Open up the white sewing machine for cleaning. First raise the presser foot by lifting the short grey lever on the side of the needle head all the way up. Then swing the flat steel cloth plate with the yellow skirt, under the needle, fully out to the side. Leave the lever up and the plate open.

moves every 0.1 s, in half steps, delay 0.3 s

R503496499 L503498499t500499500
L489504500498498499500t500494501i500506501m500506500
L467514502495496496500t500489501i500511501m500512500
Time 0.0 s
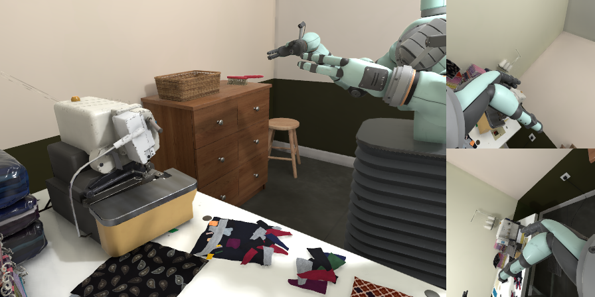C521 R554517547470486406412543521081t513490603i518589604m503590605e645561580 L547515394456489589588515545081t513510603i518411604m503411605e647565376

L440526505491492490500t500485501i500513501m500512500
L420536507486490486500t500487500i500511500m500512500e453476445
L411542513482488485500t500489500i500511500m500512500e437480447
L408542516482486485500t500488500i500510500m500512500e420496462
L408540520483486483500t500494500i500509500m500507500e405518484
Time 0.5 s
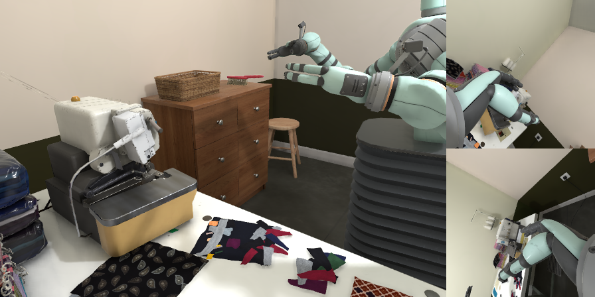C521 R554517547470486406412543521081t513490603i518589604m503590605e645561580 L537520395452496588587513548062t513497605i518424606m503422605e643563371

L411540525481486482500t500496500i500505500m500505500e395532504
L411538530479484481500t500501500i500501500m500501500
L412538534479484481500t501490498i500507498m500504499
L413538541479484481500t500498500i500501500m500502500
L415536546478482480500t500494499i500505499m500503499
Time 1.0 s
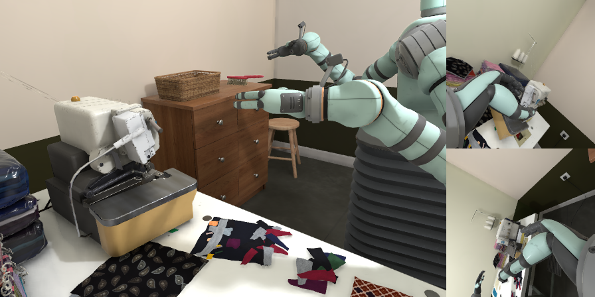C521 R554517546470486406412543521081t513490603i518589604m503590605e645561580 L511533401444518581583509555037t513486605i518436606m503436605e619565364

L417534553478482479500t499502500i500498500m500500501
L419532559476482478500i500498500
L429528556478482479500t500503501
L440522549481484482500
L453514538484488485500m500500499
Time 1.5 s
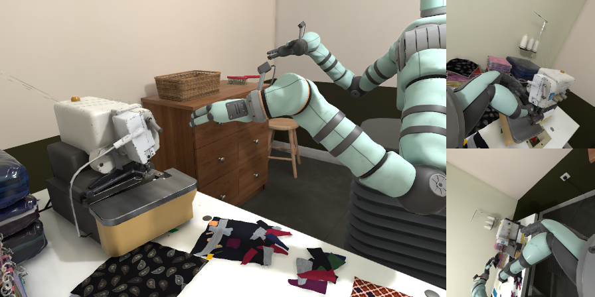C521 R554517546470486406412543521081t513490603i518589604m503590605e645561580 L486545413439544566575506566030t513481604i518440605m504438605e589570372

L465510523488492491500
L480506512493496495500
L494500504
hold
hold
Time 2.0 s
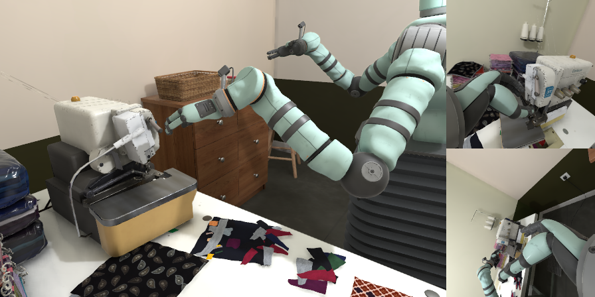C521 R554517547470486406412543521081t513490603i518589604m503590605e645561580 L471552423439561551568506573034t513484605i518438605m504438605e568569385

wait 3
L504494500
hold
hold
L500498500
L489510502
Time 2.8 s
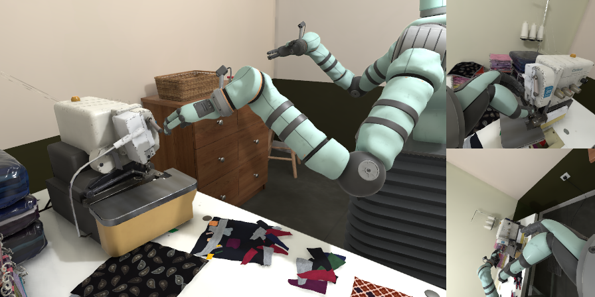C521 R554517547470486406412543521081t513490603i518589604m503590605e645561580 L471552423439561550567506574034t513484605i518438605m504438605e567568386

L477522504
L472522511
L474518518
L482510519
L490502515
L497496512
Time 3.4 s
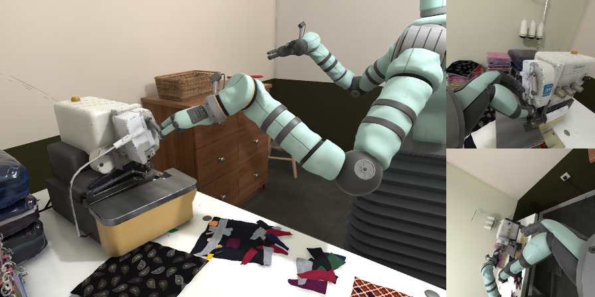C521 R554517547470486406412543521081t513490603i518589604m503590605e645561580 L466556424439561550567506574034t513484605i518438605m504438605e566568388

L505492510
L509488510
L509488510
L510486513500502500500
L514484514i500504500e495496502
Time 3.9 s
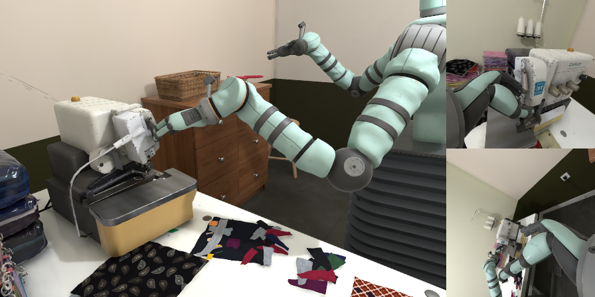C521 R554517547470486406412543521081t513490603i518589604m503590605e645561580 L463558428439561550567506574034t513484605i518438605m504438605e563569392

L513482516i501506500
L515480517i501510500
L517478517i502513499
L514474518i502516499
L515470517i503520498
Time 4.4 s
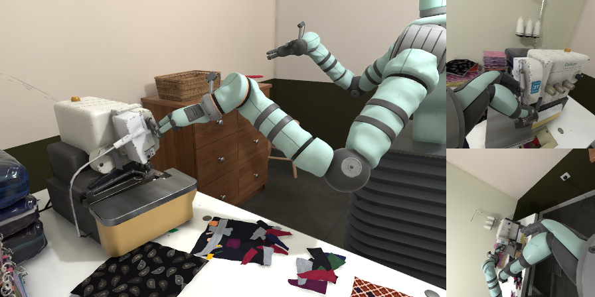C521 R554517546470486406412543521081t513490603i518589604m503590605e645561580 L465556430440562551568505573038t513484605i516429606m504438605e563569393

L516468515i504523497
L515468512i505525497
L513468511i504526496m500500501
Li503520496
Li501510497
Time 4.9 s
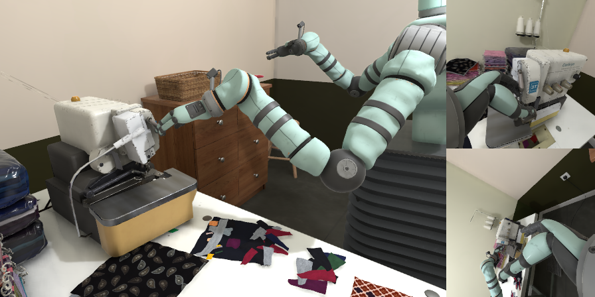C521 R553517546470486406412543521081t513490603i518589604m503590605e646561580 L466555431441562551567504574039t513484605i514427606m503438605e562569394

Li501506499
L503494503i501502500
L506494507i501499501
L514500514495506502500i501498501
L524510522489510502500i500497501
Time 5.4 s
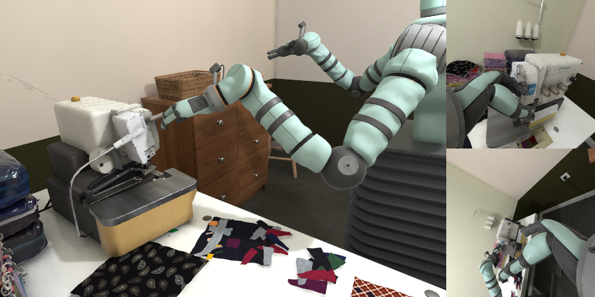C521 R554517546470486406412543521081t513490603i518589604m503590605e646561580 L467552432440561551568505573028t513484605i518448603m503438606e562569395

L527522530484514502500i500497501
L526536534480518503500i499494501e516502481
L517550534478522502500i499494501e511496477
L503558536478524502500
L490564531475526503500
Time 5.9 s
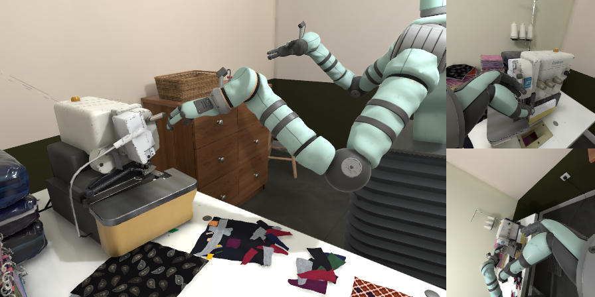C521 R554517547470486406412543521081t513490603i518589604m503590605e646561580 L471555437442564550572511568030t513484605i519444605m503438606e564570393

L478568524475524503500
L471570514475524503500
L467566507478522502500
L473558498482518502500e480478492
L481548493486516503500e484482492
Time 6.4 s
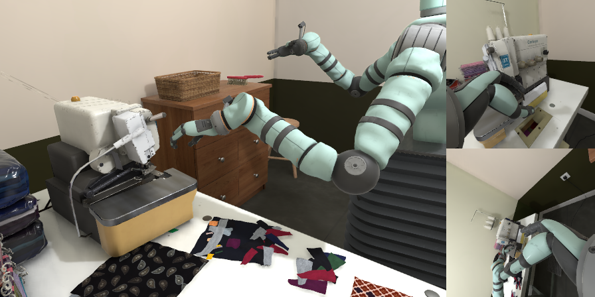C521 R554517547470486406412543521081t513490603i518589604m503590605e645561580 L470573446451574546584527546033t513484605i518438606m503438606e565568389

L488532491490510503500
L494520493
L499510497
hold
L502496501
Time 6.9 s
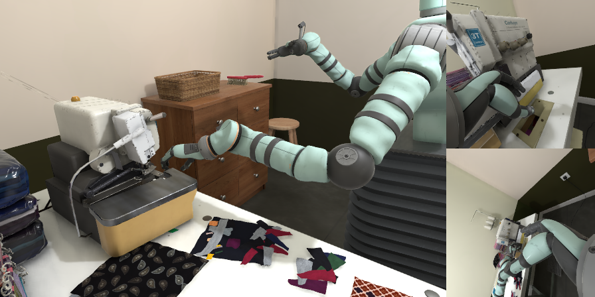C521 R554517547470486406412543521081t513490603i518589604m503590605e646561580 L463589445457581540590535527033t513484605i518438606m503438606e562564387

hold
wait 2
L509496495
L515496489
L523496485497500501500
L531496482496502500500
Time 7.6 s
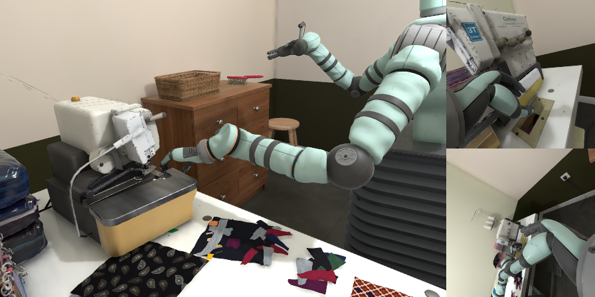C521 R554517547470486406412543521081t513490603i518589604m503590605e645561580 L463591445457581540590535527033t513484605i518438606m503438606e562565388

L540496475493502502500
L550498466490502503500
L558498456490502503500e544490448
L562498447490504505500
L559498442488504504500
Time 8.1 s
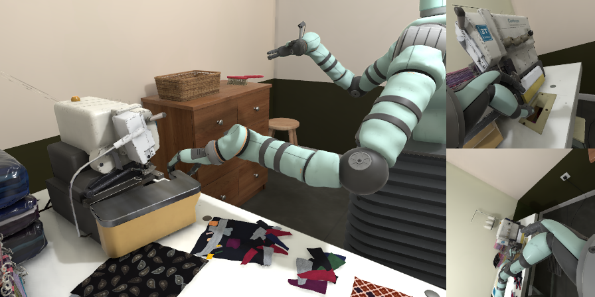C521 R554517547470486406412543521081t513490603i518589604m503590605e645561580 L470591440457582538590536525033t513484605i518438606m503438606e567565381

L555498436488502504500
L548498431488502504500
L542498431488504504500
L536498437489504502500e540462458
L528498444490502503500e530466467
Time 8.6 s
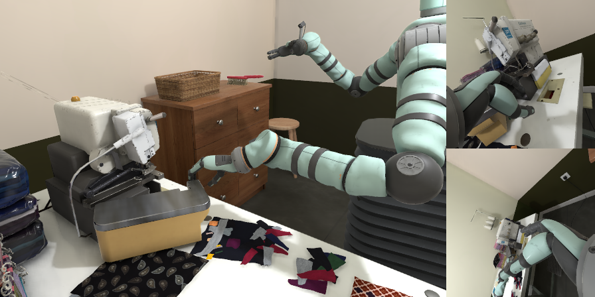C521 R554517547470486406412543521081t513490603i518589604m503590605e645561580 L486591425455584530589542518033t513484605i518438606m503438606e582561366

L520498454493500502500
L513498466495500502500
L508496475
L507498481497502501500
L505498487
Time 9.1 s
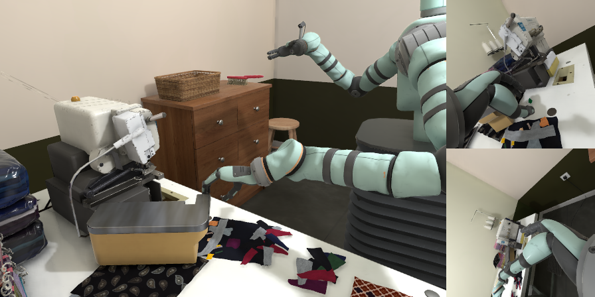C521 R554517546470486406412543521081t513490603i518589604m503590605e645561580 L494591408453585523588545512033t513484605i518438606m503438606e593552356

L504496491
L503498493500498500500m499500499
Lm499500499
hold
hold
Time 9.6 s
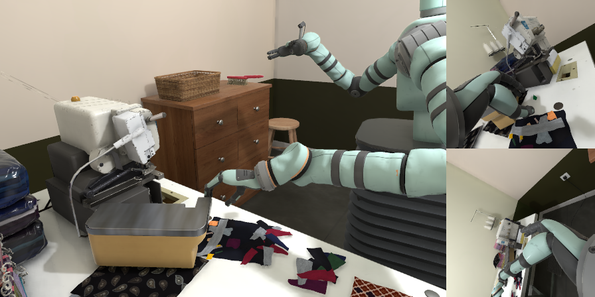C521 R554517547470486406412543521081t513490603i518589604m503590605e645561580 L496591404453585522588546509033t513484605i518438606m504438606e596550354

L503488510496504500500t500504500i500495500m498495500
L504474523491510501500t500510500i500489500m497488500
L509452538489516502500t500515500i500485500m499483500
L515432549485522505500t500518500i500483500m500483500
L525426551483524504500t500518498i500486499m501484500e468430483
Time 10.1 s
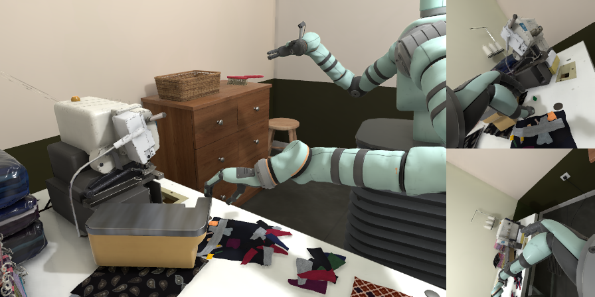C521 R554517546470486406412543521081t513490603i518589604m503590605e645561580 L496590405453586521588547506038t513486605i518436606m503435605e596549353

L532428545486520503500i500489498m501489500e474426483
L532442534490514503500
L527458524493510502500
L516476513
L505492504500502500500t500501500i500499500
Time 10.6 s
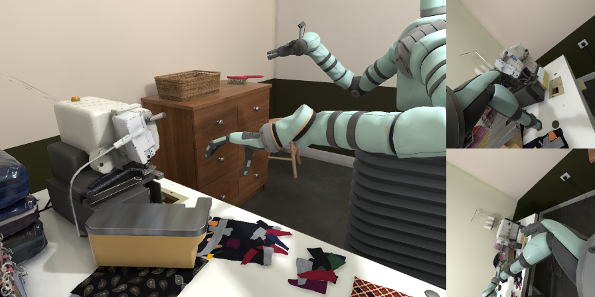C521 R554517547470486406412543521081t513490603i518589604m503590605e645561580 L501573417454587518586549483081t513509604i518413605m503411605e589533349

hold
hold
hold
hold
hold
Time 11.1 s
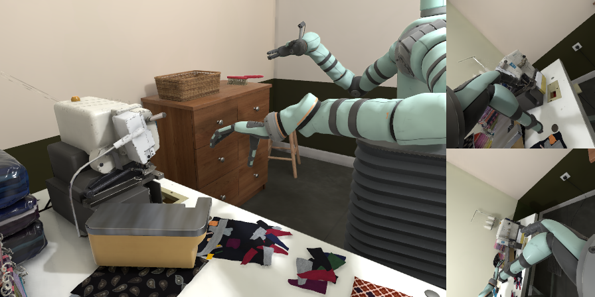C521 R554517547470486406412543521081t513490603i518589604m503590605e645561580 L504569420454587517585549479081t513511603i518410604m503410605e588529348

hold
hold
hold
hold
hold
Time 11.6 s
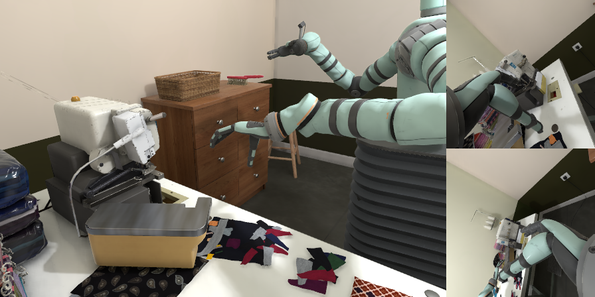C521 R554517547470486406412543521081t513490603i518589604m503590605e645561580 L504569420454587517585549479081t513511603i518411604m503410605e588529348

hold
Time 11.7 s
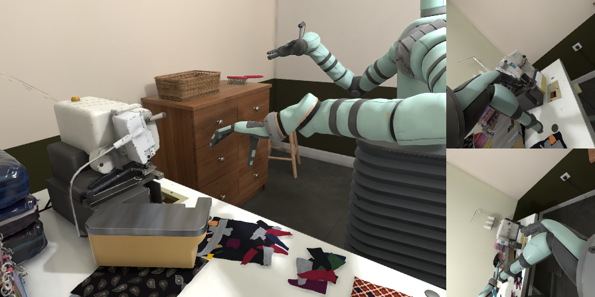C521 R554517547470486406412543521081t513490603i518589604m503590605e645561580 L504569420454587517585549479081t513511603i518411604m503410605e588529348

hold
hold
hold
hold
hold
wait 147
done
